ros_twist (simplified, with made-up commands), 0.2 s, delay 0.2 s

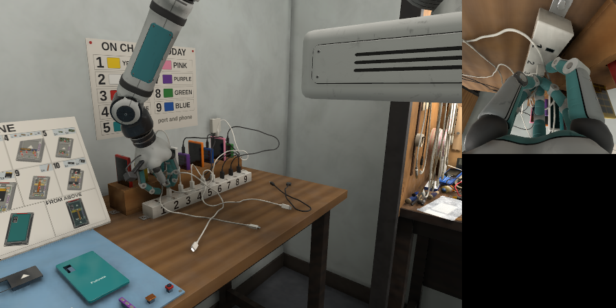R 657 65 76, 8 -46 -89, 80 -49 33, 0, tips 0 -3 143, 31 -10 147, 5 6 145, -6 11 146, -10 0 147. Base. Camera -31 560 354, 65 -72 -23, -74 -67 -1

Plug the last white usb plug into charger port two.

twist: {linear: {x: -0.001, y: -0.001, z: 0.007}, angular: {x: 0.00, y: 0.00, z: 0.00}}
gripper: {position: 0.000}
thumb: {thumb_x: 0.000, thumb_y: 0.000, thumb_z: 0.000}
index: {index_x: 0.000, index_y: 0.000, index_z: 0.000}
middle: {middle_x: 0.000, middle_y: 0.000, middle_z: 0.000}
ring: {ring_x: 0.000, ring_y: 0.000, ring_z: 0.000}
little: {little_x: 0.000, little_y: 0.000, little_z: 0.000}
cmd_vel: {linear: {x: 0.000, y: 0.000}, angular: {z: 0.00}}
